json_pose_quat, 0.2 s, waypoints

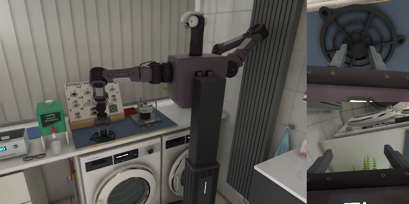R 366 -341 316, 0 0 -100, -9 100 0, 110. L 362 519 34, 0 0 -100, 3 100 0, 46. Base. Camera -956 533 739, 90 -26 -34, -28 -96 0
{"right": {"position": [0.366, -0.341, 0.316], "rotation": [0.002, 0.047, -0.999, -0.001], "gripper": 0.110}, "left": {"position": [0.362, 0.519, 0.034], "rotation": [0.001, 0.013, 1.000, 0.000], "gripper": 0.046}, "base": [0.000, 0.000, 0.000]}

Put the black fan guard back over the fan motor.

{"right": {"position": [0.366, -0.340, 0.316], "rotation": [0.002, 0.047, -0.999, -0.002]}, "left": {"position": [0.362, 0.520, 0.034], "rotation": [0.002, 0.016, 1.000, 0.002], "gripper": 0.006}, "base": [0.000, 0.000, -0.001]}
